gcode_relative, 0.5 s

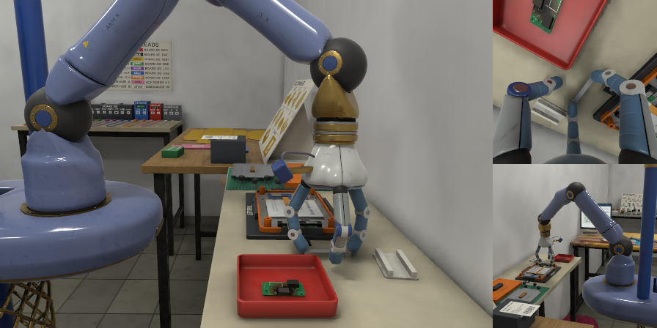R 526 -198 822, 0 -9 -100, 1 100 -9, 56, tips 0 -30 145, 36 15 146, -36 16 146. Base. Camera 398 -673 1047, 1 98 -22, 100 -1 1

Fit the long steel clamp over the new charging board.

G91 G1 X-0.2 Y2.8 Z0.0 A0.0 B0.0 C0.0 S41.4
